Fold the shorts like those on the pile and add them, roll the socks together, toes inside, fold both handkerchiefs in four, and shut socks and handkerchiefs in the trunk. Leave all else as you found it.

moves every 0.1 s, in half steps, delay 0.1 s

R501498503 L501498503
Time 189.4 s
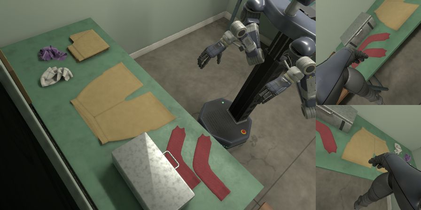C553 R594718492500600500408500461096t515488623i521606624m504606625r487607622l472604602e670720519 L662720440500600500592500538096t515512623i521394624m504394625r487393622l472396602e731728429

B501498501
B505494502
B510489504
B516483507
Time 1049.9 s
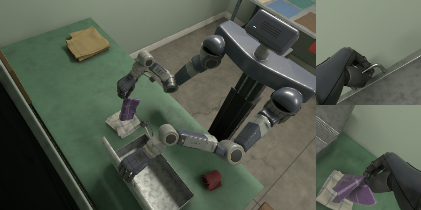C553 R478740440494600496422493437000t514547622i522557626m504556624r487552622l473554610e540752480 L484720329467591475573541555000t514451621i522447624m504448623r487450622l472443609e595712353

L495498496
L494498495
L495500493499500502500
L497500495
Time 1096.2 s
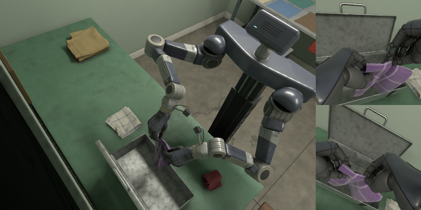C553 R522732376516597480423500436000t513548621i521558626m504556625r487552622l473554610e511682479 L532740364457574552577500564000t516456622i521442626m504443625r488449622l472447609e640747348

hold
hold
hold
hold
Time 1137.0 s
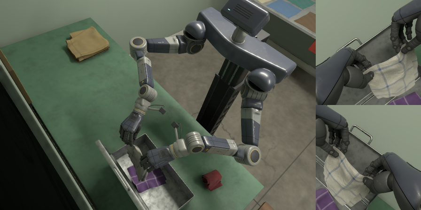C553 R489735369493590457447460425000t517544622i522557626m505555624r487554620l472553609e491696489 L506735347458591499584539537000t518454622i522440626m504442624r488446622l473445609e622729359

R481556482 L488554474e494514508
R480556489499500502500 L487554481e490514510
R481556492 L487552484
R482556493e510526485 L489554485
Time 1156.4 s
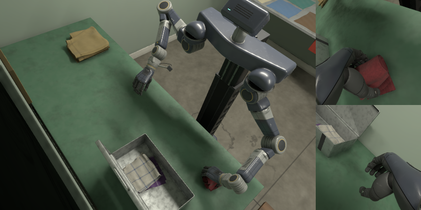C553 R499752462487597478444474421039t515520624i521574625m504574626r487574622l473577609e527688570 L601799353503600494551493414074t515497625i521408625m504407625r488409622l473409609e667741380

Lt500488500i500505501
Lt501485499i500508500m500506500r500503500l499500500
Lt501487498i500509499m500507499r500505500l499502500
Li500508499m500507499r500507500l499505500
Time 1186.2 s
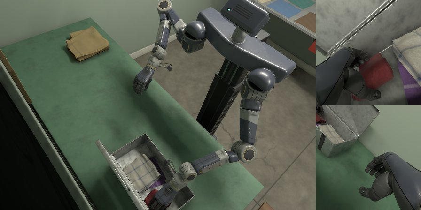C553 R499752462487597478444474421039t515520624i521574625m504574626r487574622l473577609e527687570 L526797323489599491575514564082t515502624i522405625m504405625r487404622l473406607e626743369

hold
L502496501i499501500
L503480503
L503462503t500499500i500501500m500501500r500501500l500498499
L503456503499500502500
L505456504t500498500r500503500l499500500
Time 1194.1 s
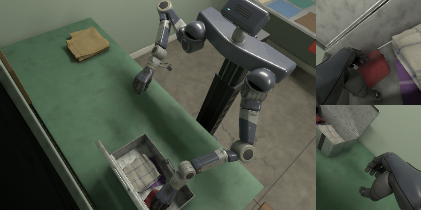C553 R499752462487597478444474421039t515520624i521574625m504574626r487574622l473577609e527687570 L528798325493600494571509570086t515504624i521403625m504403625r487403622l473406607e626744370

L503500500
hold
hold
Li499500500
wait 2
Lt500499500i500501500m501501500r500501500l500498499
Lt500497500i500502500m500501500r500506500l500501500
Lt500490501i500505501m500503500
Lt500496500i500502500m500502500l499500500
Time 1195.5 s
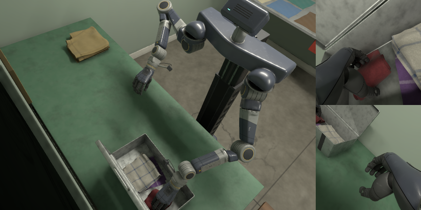C553 R499752462487597478444474421039t515520624i521574625m504574626r487574622l473577609e527687570 L528799325493600494571509570073t515495625i521407626m504406626r487409622l473409609e626744370

Lt501483499i500509500m500506499
Lt501478497i500514500m500509499r500504500l500504501
Lt501487498m500509500r500508500l499505501
Lt500495499i500506499m500506500r500506500
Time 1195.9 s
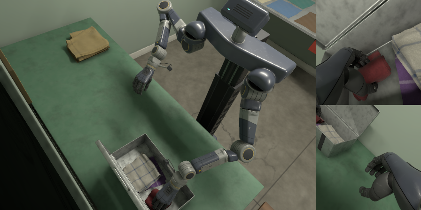C553 R499752462487597478444474421039t515520624i521574625m504574626r487574622l473577609e527687570 L528799325493600494571509570050t516479624i521415626m504412625r487411622l473410609e626744370

Lt499509501i500498499m500500501r500501500l500501500
Lt499517502i500494500m500497501r500497500l501498500
Lt499517501i500494500m500496500
Lm500497500r500498500l500499500
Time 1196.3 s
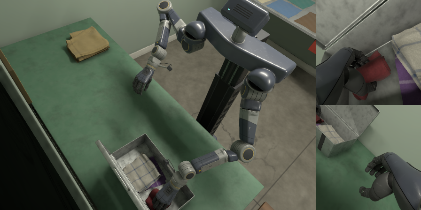C553 R499752462487597478444474421039t515520624i521574625m504574626r487574622l473577609e527687570 L528799325493600494571509570049t515481624i521418625m504416625r487415622l472412609e626744370

Lt500505500
hold
Lt500499500i500501500m500501500r500501500l500499500
Lt500496500i500502500r500506500l500506500
Lt501490500i500505500m500502500
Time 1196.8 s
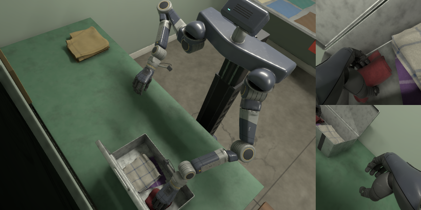C553 R499752462487597478444474421039t515520624i521574625m504574626r487574622l473577609e527687570 L528799325493600494571509570062t515492624i521415625m504414625r487414622l473411609e626744370

Lt501484499i500509500m500504500r500505500l500505499
Li500508500m500505500r500503500l500503499
Lt500487497i500509499m500507499r500505500l500505500
Lt500494499m500507500r500507500l500506500
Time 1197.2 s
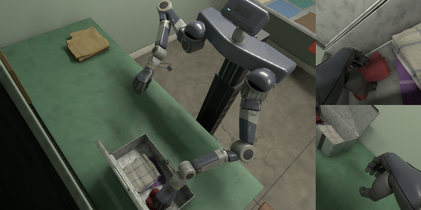C553 R499752462487597478444474421039t515520624i521574625m504574626r487574622l473577609e527687570 L528799325493600494571509570041t516477624i521423625m504419625r487421622l473419609e626744370

Lt500498500i500504500m500504500r500505500
Lt500505501i500499500m500501500r500501500l499500500
Lt499510501i500496500m500499500r500497500l500496500
Lt499510501i500496500r500496500
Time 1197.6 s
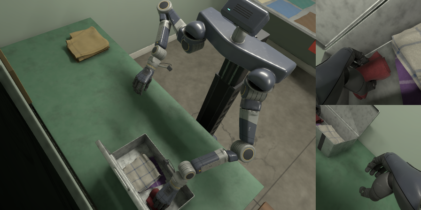C553 R499752462487597478444474421039t515520624i521574625m504574626r487574622l473577609e527687570 L528799325493600494571509570036t516476623i521426625m504423625r487425622l472423609e626744370

Li500497501l500497500
Lt500500501i500499501r500501500l500501500
Lt501496500i500501500r500505500l500505500
Lt501490499i500504500m500502500
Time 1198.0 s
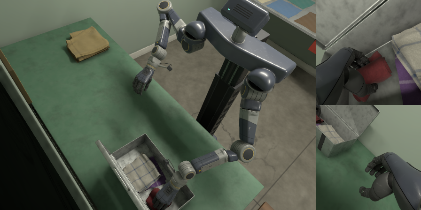C553 R499752462487597478444474421039t515520624i521574625m504574626r487574622l473577609e527687570 L528799325493600494571509570045t515483625i521422626m504423625r487423622l473421609e626744370

Lt501486497i500507499m500504499r500504500l500504500
Lm500504500
Lt501486497i500509499m500505500r500503500l500503500
Lt500492499i500506499m500504500r500503500l500503500
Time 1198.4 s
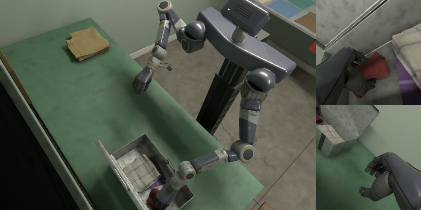C553 R499752462487597478444474421039t515520624i521574625m504574626r487574622l473577609e527687570 L528799325493600494571509570028t516470622i521428625m504426625r487428622l473426609e626744370

Lt501486496i500510498m500506499r500504500l500504500
Lt501490497m500506499r500505500l500504500
Lt501488496i500510498m500506499l500504500
Lm500505499r500503500
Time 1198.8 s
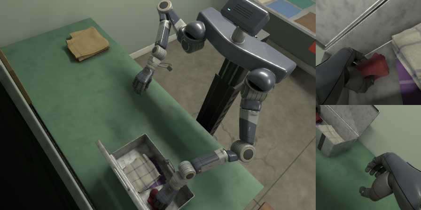C553 R499752462487597478444474421039t515520624i521574625m504574626r487574622l473577609e527687570 L528799325493600494571509570016t516463621i521432624m504431624r487432622l473431609e626744370

Lt501490497r500503500l500503500
Lt501493498i500507498
Lt500495499i500506499m500503500
Lt500497499i500505499m500502500r500502499l500501500
Lt500499500i500503500
Lt500500501m500501500r500502500l500501500
Lt499501501i500502500
Lt499500500r500502500l500501500
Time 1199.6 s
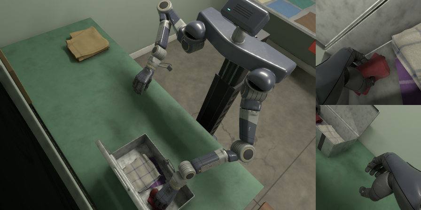C553 R499752462487597478444474421039t515520624i521574625m504574626r487574622l473577609e527687570 L528799325493600494571509570019t516467623i521433625m504433625r487436622l473435609e626744370

Lt499500500l500501500
hold
Lt499500500i500501500r500502500
hold
Lt499500500
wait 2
L505502504501500498500t499500500
L508504506
L509504508500500497500
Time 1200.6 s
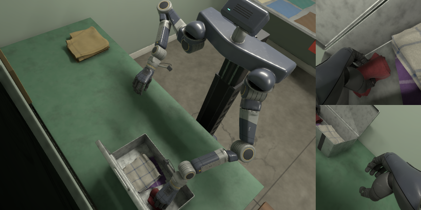C553 R499752462487597478444474421039t515520624i521574625m504574626r487574622l473577609e527687570 L528799325494600495571508570022t515470624i521433625m504433625r487438622l473436609e626744370

L511504506501500496500
L512502507i500501500
L512502507
L511502509i500501500
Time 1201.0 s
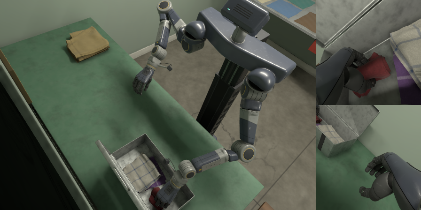C553 R499752463487597478444474421039t515520624i521574625m504574626r487574622l473577609e527687570 L530799327496600495571506570023t515471624i521433625m504433625r487438622l473436609e627744370

L511502509501500498500
L512502507
L512502507
L511502509501500498500
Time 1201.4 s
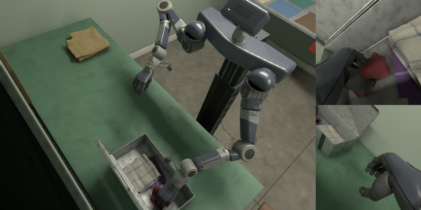C553 R499752462487597478444474421039t515520624i521574625m504574626r487574622l473577609e527687570 L532799328496600495571506570023t515471624i521432626m504433625r487438622l473436609e629745371

L511502509
L511502509503500500500
L511502509
L511502509503500497500
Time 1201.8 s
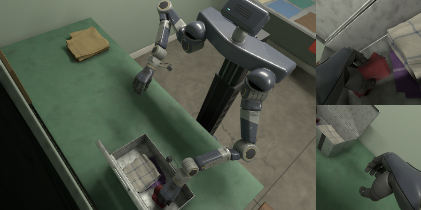C553 R499752462487597478444474421039t515520624i521574625m504574626r487574622l473577609e527687570 L534799330496600496571505570023t515471624i521432626m504433625r487438622l473436609e630747372

L512502510e505498497
L511502509
hold
hold
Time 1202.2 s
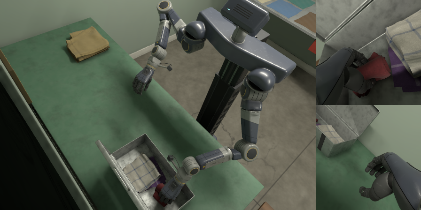C553 R499752462487597478444474421039t515520624i521574625m504574626r487574622l473577609e527687570 L536799331497600497571504570023t515471624i521432626m504433625r487438622l473436609e632747373

hold
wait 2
L503494503
L502484501500500500500
L500480500t500499500
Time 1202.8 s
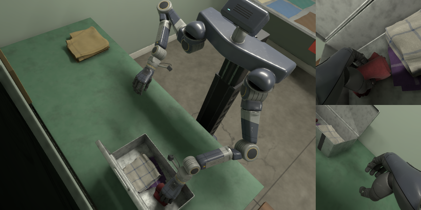C553 R499752462487597478444474421039t515520624i521574625m504574626r487574622l473577609e527687570 L536798332498600497571504570023t515471624i521432626m504433625r487438622l473436609e632747373

L498480499l499501500
L497482497499500502500
L498486496
L497490495497500503500
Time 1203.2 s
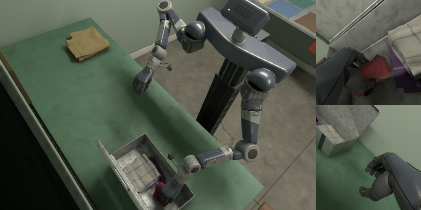C553 R499752462487597478444474421039t515520624i521574625m504574626r487574622l473577609e527687570 L535795331497600497571505570023t515471625i521433626m504434625r487438622l472436609e632746372

L494492495
L491494492497500503500
L490494490496500505500
L489496488
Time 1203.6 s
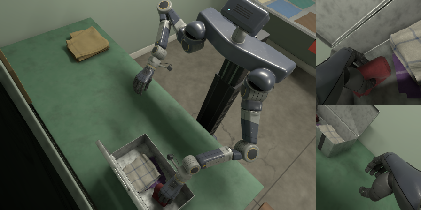C553 R499752462487597478444474421039t515520624i521574625m504574626r487574622l473577609e527687570 L533793329495600495571507570023t515471625i521433626m504434625r487438622l472437609e631745371

L487496487497500503500
hold
L498498499
hold
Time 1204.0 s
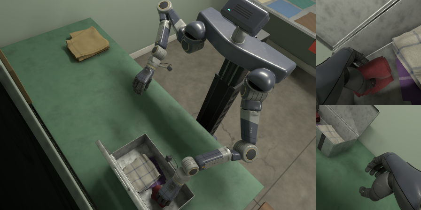C553 R499752462487597478444474421039t515520624i521574625m504574626r487574622l473577609e527687570 L531793327493600493571510570023t515471624i521433626m504434625r487438622l472437609e629745370

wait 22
L497498495499498502500
L492498491497498503500
L492500491496498505500
L492500491496498505500
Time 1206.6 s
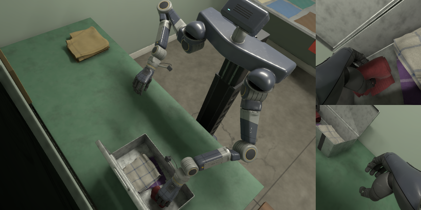C553 R499752462487597478444474421039t515520624i521574625m504574626r487574622l473577609e527687570 L530793326492599493570511570023t515471624i521433626m504434625r487438622l472437609e629745370

L492502491496498505500
L492502491495500503500
L494504492495500503500
L494506492496500505500
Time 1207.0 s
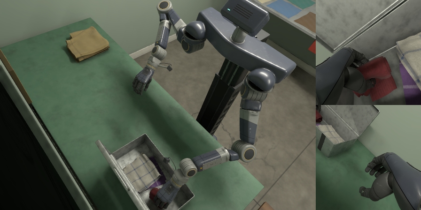C553 R499752462487597478444474421039t515520624i521574625m504574626r487574622l473577609e527687570 L527793324489599489569515570023t515471624i521433626m504434625r487438622l472437609e627745371

L492508494496500505500
L494508495
L497506497499500502500
L501500498499500502500
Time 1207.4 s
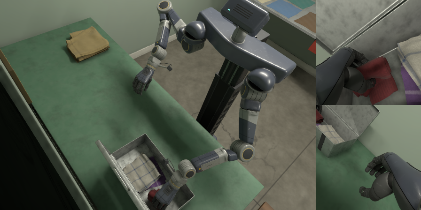C553 R499752462487597478444474421039t515520624i521574625m504574626r487574622l473577609e527687570 L526795322487598487569518570023t515471624i521433626m504434625r487438622l472437609e626745371

hold
L502498501
hold
hold
L502502501
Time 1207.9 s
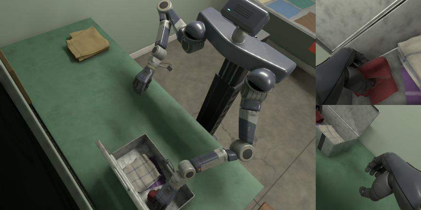C553 R499752462487597478444474421039t515520624i521574625m504574626r487574622l473577609e527687570 L525795322486598486569519570023t515471624i521433626m504434625r487438622l472437609e626746371

L502506501e498496496
L502508501
L503508500
hold
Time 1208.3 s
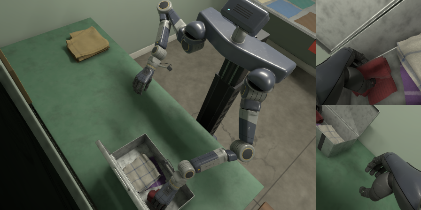C553 R499752462487597478444474421039t515520624i521574625m504574626r487574622l473577609e527687570 L525797322486598486569519570023t515471624i521433626m504434625r487438622l472437609e626745371

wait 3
L502500501r500500499l500499500
Lt500502500i500499500m500499501r500496500l500496500
Lt500506500i500497500m500496501r500491500l500491500
Lt500505500i500498500m500497500
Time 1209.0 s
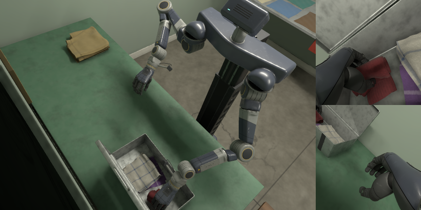C553 R499752462487597478444474421039t515520624i521574625m504574626r487574622l473577609e527687570 L525797322486598486569519570024t515471624i521432626m504433625r487437622l472435609e626745371

L503500503501500498500t500508500i500494500m500494500r500492500l500492500
Lt500505500i500498500m500498500r500497500l500497500
Lt500507500i500495500m500495500r500495500l500494500
L504498501t500502500i500498500m500497500r500497500l500497500
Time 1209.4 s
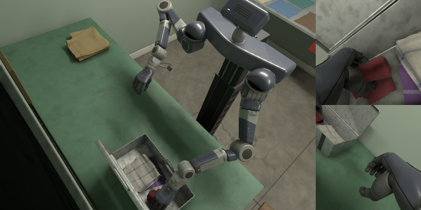C553 R499752462487597478444474421039t515520624i521574625m504574626r487574622l473577609e527687570 L525798322487598487569518570037t515479625i521427626m504428626r487427622l472426609e625745371

Lt500504500i500495500m500495500r500495500l500495500
L503498503501500498500t500502500i500497500
L503498503t500505500i500495500m500495500r500495500l500495500
Lt500503500i500498500m500497500r500497500l500497500
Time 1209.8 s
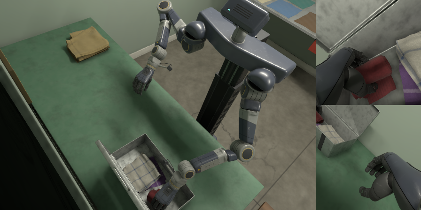C553 R499752462487597478444474421039t515520624i521574625m504574626r487574622l473577609e527687570 L526798323488598487569518570046t515484624i521423626m504423626r487422622l472420609e626745371

L503500503t500506500i500495500m500495500r501495500l500495500
L503498503503500500500t500503500i500497500m500497500r501497500l500497500
L504498501t500506500i500494500m500494500r500494500l501497500
L504498501t500503500i500497500m500497500r500497500l500497500
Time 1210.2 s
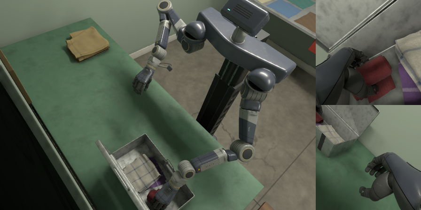C553 R499752462487597478444474421039t515520624i521574625m504574626r487574622l473577609e527687570 L526798323488599488569517570056t515489625i521418626m504418626r488417622l472415609e626745371

L505498504501500498500t500506500i500494500m500494500r500494500l501497500
Lt500504500m500496500r500496500l500499500
L503498503t500506500i500494500m500494500r500494499l500495498
L503498503501500498500
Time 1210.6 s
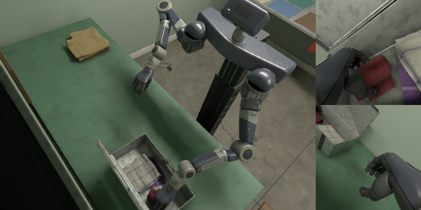C553 R499752462487597478444474421039t515520624i521574625m504574626r487574622l473577609e527687570 L527797323489599489569515570067t515494625i521412626m504412626r488411622l473411609e626745371

L505498504t500506500i500494500m500494500r500494500l500494498
L503496503
Ll500498499
hold
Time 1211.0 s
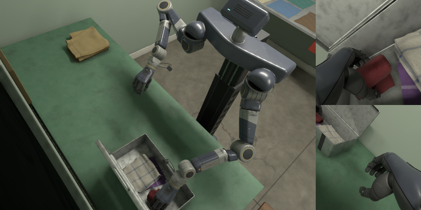C553 R499752462487597478444474421039t515520624i521574625m504574626r487574622l473577609e527687570 L527797324490599490569514571080t515501625i521405626m504405626r488405622l473405607e626745371

Ll499499499
Ll499497499
hold
hold
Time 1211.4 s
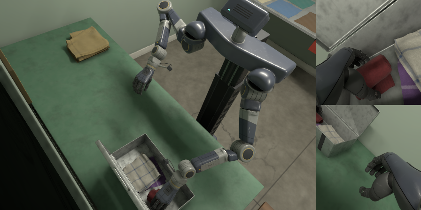C553 R499752462487597478444474421039t515520624i521574625m504574626r487574622l473577609e527687570 L527797324490599490569514571082t515502625i521405626m504405626r488404622l473407608e626745371

L503482503
L503464503500502500500
L504456501500504500500
L502456501499504502500t500501500i500498500r500501500
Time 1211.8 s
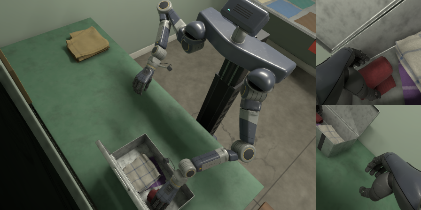C553 R499752462487597478444474421039t515520624i521574625m504574626r487574622l473577609e527687570 L527793324490599490570514570082t515502625i521405626m504405626r488404622l472404606e627744370

L500458503499504502500t501496501i500501500m500501500e506486487
L500458503t500498500m500502500r500502500l500501501e504484485
L499458504499504502500t500497500i499500500m500501499e505488488
L499460507497504503500t500489501i499504501m500503500r500503500l500502501e504492493
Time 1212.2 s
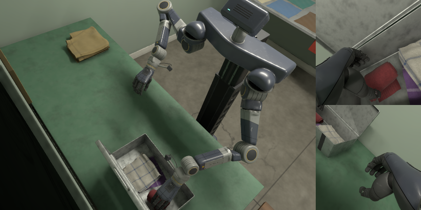C553 R499752462487597478444474421039t515520624i521574625m504574626r487574622l473577609e527687570 L527784324489599489572515568079t515500625i521405626m504405626r488405622l472404607e628742368

L499460507496504505500t500499500i500503500m500502500e504492493
L496460507t500500499i500502499m500503500r500503500l500502501
L494460511497504503500m500502500l500502501
L491460514496504505500t500499499i500502499m500503500r500503500l500503501
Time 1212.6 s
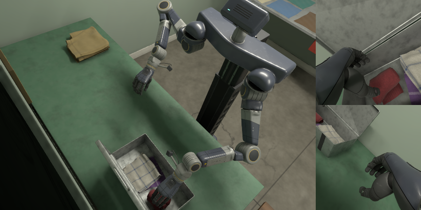C553 R499752462487597478444474421039t515520624i521574625m504574626r487574622l473577609e527687570 L526776326486598488573518566073t515496625i521408626m504408625r488408622l472406608e629740366

L493460512497502503500t500498500i500501500m500501500
L491460514497504503500t500491501i500505501m500503500r500503500l500503501
L490462515497504503500t500497500i500502500m500501500
L490464515497504503500t500492500i500505500m500502500
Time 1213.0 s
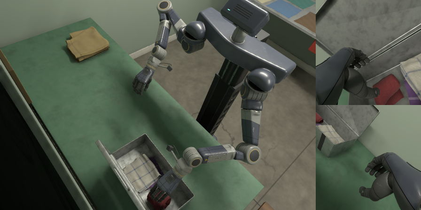C553 R499752462487597478444474421039t515520624i521574625m504574626r487574622l473577609e527687570 L524767328483598486574522563068t515493625i521410626m504411625r488411622l473409609e629738365

L494476511t500503500i500501500
Lt500503500
Lm500501500
hold
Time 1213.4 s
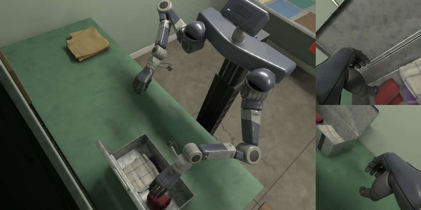C553 R499752462487597478444474421039t515520624i521574625m504574626r487574622l473577609e527687570 L522762330482597485575524562064t515492625i521413626m504412625r488412622l473411609e627737364

hold
R502492501e495490496 L502494501e503488497
R502480501e495480496 L502482501e503478497
R503470500e497470497 L503468500e500468500
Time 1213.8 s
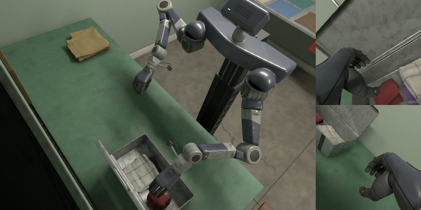C553 R499751462487597478444474421039t515520624i521574625m504574626r487574622l473577609e527686570 L522761330482597485575524562065t515493625i521413626m504413625r488412622l473411609e628736364

R503458500e497460497 L504456501e498460499
R503448503e497446497 L503448503e498454496
R503450503e498446499 L502450501e497456497
R502456501e497456497 L502454501e497458500
